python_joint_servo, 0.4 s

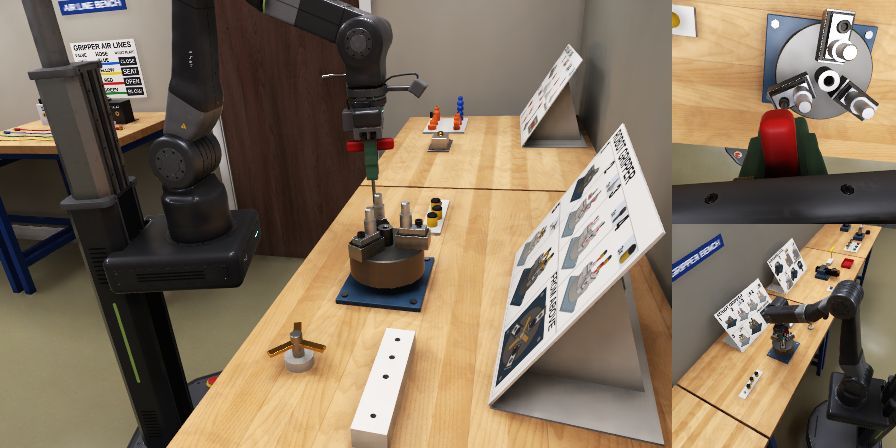R joints 15 24 90 0 66 169, 465 -179 200, 1 0 -100, -7 -100 0, 17. Torso joints 482. Base. Camera 459 -1055 495, -7 91 -41, 100 4 -8
arm.servo_j([0.270, 0.414, 1.577, 0.002, 1.143, 2.942])
arm.gripper.move(0.017)
torso.move(0.482)
base.move(0.000, 0.000, 0.000)

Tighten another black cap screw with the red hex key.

arm.servo_j([0.271, 0.408, 1.563, 0.003, 1.168, 2.546])
arm.gripper.move(0.000)
